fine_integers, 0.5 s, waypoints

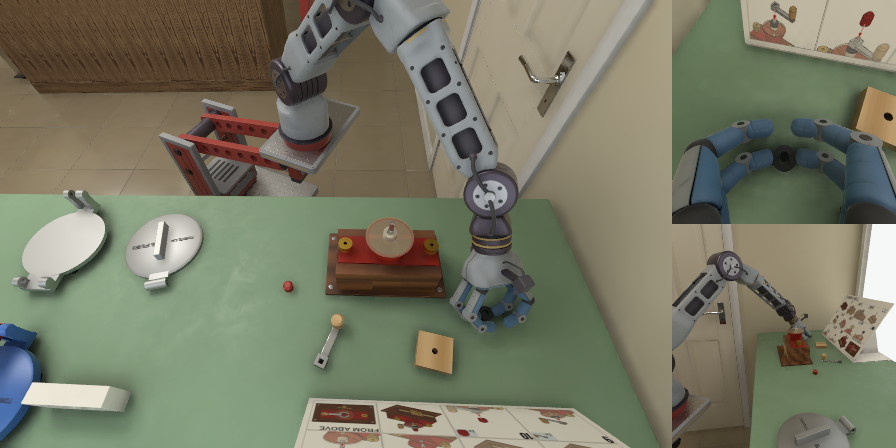R 957 -416 13, 38 -46 -80, -77 -64 1, 16, tips 18 -17 130, 18 15 130, -18 20 130, -18 -20 130. Camera 808 -699 593, -29 50 -81, 89 45 -4
95659,-41606,1284,24883,-11625,8254,1593,1829,-1728,13010,1842,1465,13005,-1842,1987,13007,-1842,-1992,13017

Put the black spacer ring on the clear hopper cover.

95662,-41604,2080,24898,-11603,8238,1282,1827,-1516,13010,1842,1576,13030,-1842,1527,13052,-1842,-1507,13079
